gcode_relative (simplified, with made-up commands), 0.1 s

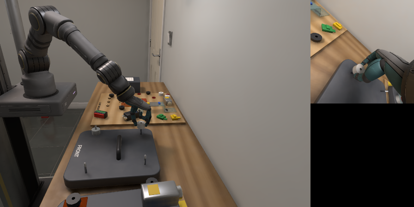R 524 -317 80, 0 0 -100, 99 -17 0, 15, tips 12 20 104, 12 56 105, 5 38 53. Base. Camera 478 -911 424, 14 90 -40, 99 -14 5

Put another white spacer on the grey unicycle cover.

G91 G1 X-0.1 Y-0.1 Z-0.3 A0.0 B0.0 C0.0 S0.0
